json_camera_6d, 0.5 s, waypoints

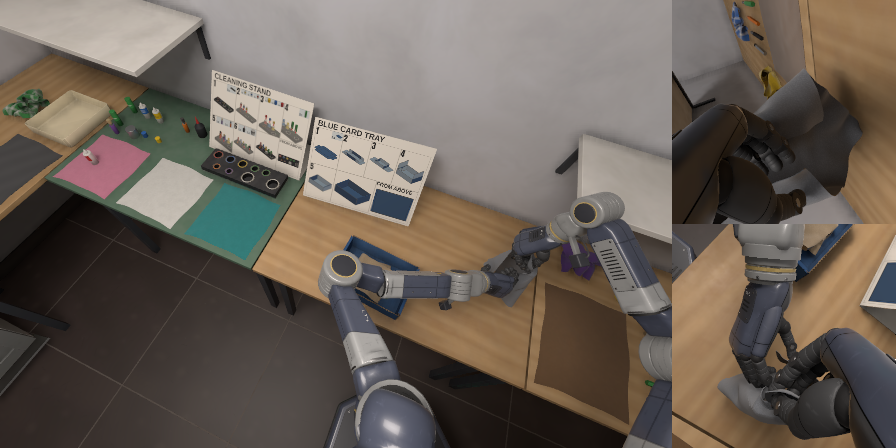R 514 110 824, 42 62 66, -84 -2 55, 0, tips 15 46 122, 22 55 125, 4 54 125, -13 50 122, -27 52 109. L 476 144 939, 42 -40 81, -81 -57 14, 26, tips 15 -26 125, 21 -67 126, 4 -67 125, -13 -68 122, -28 -70 109. Base. Camera 1004, 5 -50 -86
{"right": {"position": [0.514, 0.110, 0.824], "rotation": [-0.354, 0.781, -0.514, -0.835, -0.017, 0.549], "gripper": 0.000, "thumb": [0.015, 0.046, 0.122], "index": [0.022, 0.055, 0.125], "middle": [0.004, 0.054, 0.125], "ring": [-0.013, 0.050, 0.122], "little": [-0.027, 0.052, 0.109]}, "left": {"position": [0.476, 0.144, 0.939], "rotation": [-0.403, 0.719, 0.566, -0.811, -0.567, 0.142], "gripper": 0.026, "thumb": [0.015, -0.026, 0.125], "index": [0.021, -0.067, 0.126], "middle": [0.004, -0.067, 0.125], "ring": [-0.013, -0.068, 0.122], "little": [-0.028, -0.070, 0.109]}, "base": [0.000, 0.000, 0.000]}

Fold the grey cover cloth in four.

{"right": {"position": [0.514, 0.110, 0.824], "rotation": [-0.354, 0.782, -0.514, -0.839, -0.023, 0.543], "gripper": 0.000, "thumb": [0.017, 0.058, 0.116], "index": [0.020, 0.046, 0.122], "middle": [0.004, 0.050, 0.123], "ring": [-0.013, 0.050, 0.122], "little": [-0.027, 0.053, 0.109]}, "left": {"position": [0.472, 0.143, 0.940], "rotation": [-0.401, 0.721, 0.566, -0.815, -0.563, 0.139], "gripper": 0.011, "thumb": [0.015, -0.035, 0.124], "index": [0.021, -0.059, 0.125], "middle": [0.004, -0.060, 0.125], "ring": [-0.013, -0.057, 0.122], "little": [-0.028, -0.059, 0.109]}, "base": [0.000, -0.001, 0.000]}
